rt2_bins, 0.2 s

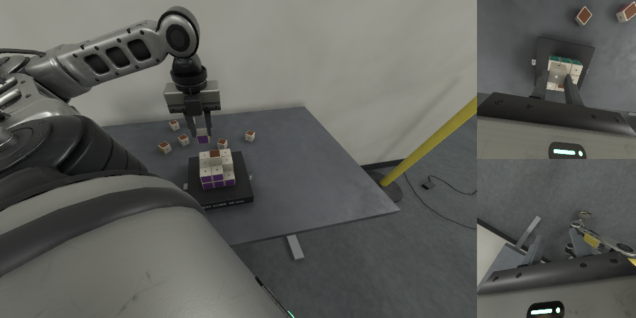R 339 -325 1011, 0 0 -100, -94 -34 0, 51. L 265 370 988, 2 3 -100, 80 -60 0, 30. Base. Head 46 47. Camera 96 57 1247, 48 49 -73, 72 -70 0

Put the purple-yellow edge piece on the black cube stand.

0 128 128 128 128 128 128 138 132 86 128 128 130 132 208 128 128 128 128 128
